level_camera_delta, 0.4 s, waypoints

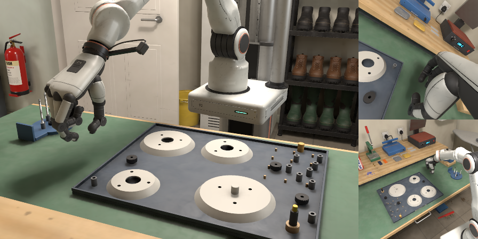R -228 363 812, -1 100 -3, -55 -3 -84, 19, tips 24 38 155, 24 95 157, 9 61 105, -14 57 94, -30 55 84. Base. Camera 1263, 0 36 93, 100 0 0

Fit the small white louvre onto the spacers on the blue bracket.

R581531404500553502500t501500500i500500500m500500500r500500500l500500500
